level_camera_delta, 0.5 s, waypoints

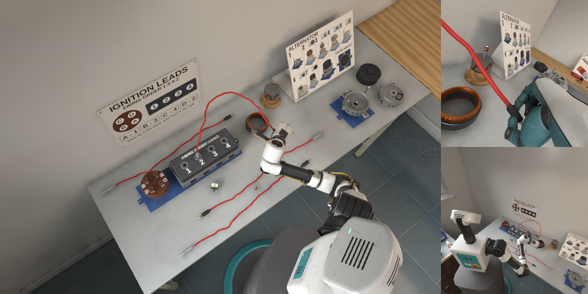R 243 1246 660, -4 93 37, 61 -27 74, 2, tips 18 33 107, 19 54 109, 7 46 62, -10 43 55, -22 43 50. Base. Camera 1374, -1 90 43, 100 1 0

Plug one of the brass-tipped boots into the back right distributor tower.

R498501500500500500498t500504497i503488492m500499500r500500500l501499500 B500500500
